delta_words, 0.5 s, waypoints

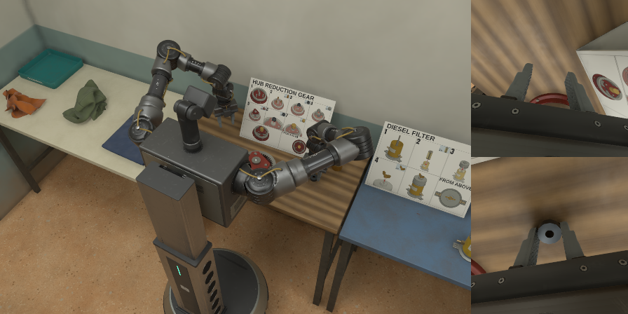R 262 1546 1228, 0 100 0, 90 0 -44, 33. L -129 1434 1484, 0 100 0, 95 0 30, 50. Base. Camera 1565, -5 75 66, 100 6 0

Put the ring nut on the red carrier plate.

R left 60 up 60 away 10 ccw 27 close 10 L tipaway 0 B500500500
